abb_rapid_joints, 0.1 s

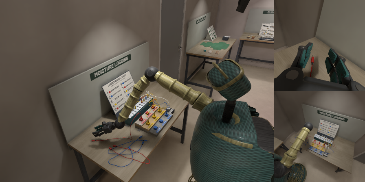R joints 113 17 26 95 -6 39 149, 967 -106 106, 88 24 -41, 26 -97 0, 52. Torso joints 731. Base. Camera 228 808 1166, 31 -80 -52, -94 -33 -5
MoveAbsJ [112.5,17.5,25.8,95.1,-6.2,39.0,148.6], vmax, fine, tool0;
g_MoveTo 51.6;
Set_torso [731.4];
Set_base [0.0,0.0,0.0];

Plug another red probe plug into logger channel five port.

MoveAbsJ [105.8,23.2,31.7,91.1,-22.2,34.8,150.1], vmax, fine, tool0;
Set_torso [732.3];
